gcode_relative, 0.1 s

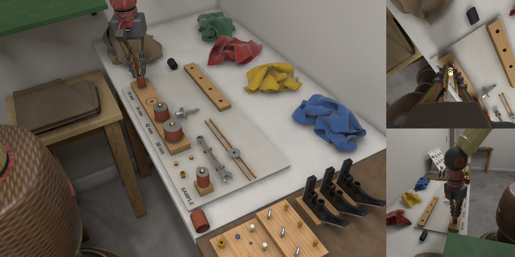R 511 238 102, 1 0 -100, 87 -50 0, 12. Base. Camera 310 -681 705, 27 67 -69, 90 -43 -7

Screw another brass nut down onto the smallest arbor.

G91 G1 X0.2 Y0.6 Z0.0 A0.1 B0.4 C-11.5 S9.6
